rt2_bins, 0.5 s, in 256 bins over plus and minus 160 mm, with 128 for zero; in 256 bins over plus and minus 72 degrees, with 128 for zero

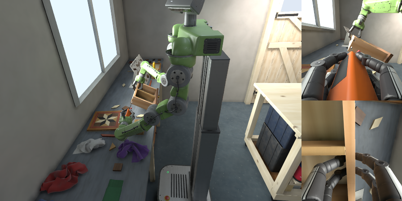R 458 -493 958, 41 1 -91, 91 3 41, 7, tips 18 -12 146, 18 11 146, -18 11 146, -18 -12 145. L 455 -132 943, 2 -100 2, -100 -2 0, 15, tips 21 14 144, 18 -17 145, -18 -19 145, -18 19 145. Base. Camera 120 989 1729, 12 -85 -51, -99 -11 -5

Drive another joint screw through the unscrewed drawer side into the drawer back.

0 128 128 128 128 128 128 255 128 128 128 128 128 128 128 128 128 128 128 128 128 126 128 128 128 128 253 128 128 128 128 128 128 128 128 128 128 128 128 128 128 128
